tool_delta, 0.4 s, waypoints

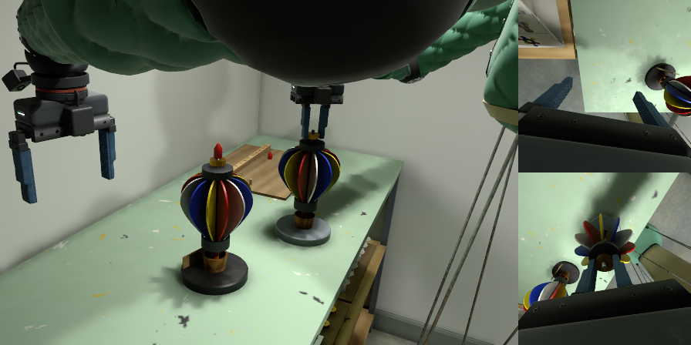R 142 283 1024, 0 100 -1, 97 0 23, 29. L -252 256 601, 1 100 0, 61 0 80, 110. Base. Camera 547, 2 35 93, 100 -6 0

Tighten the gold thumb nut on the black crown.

R501500500500500507511 L500500500500500500500 B500500500
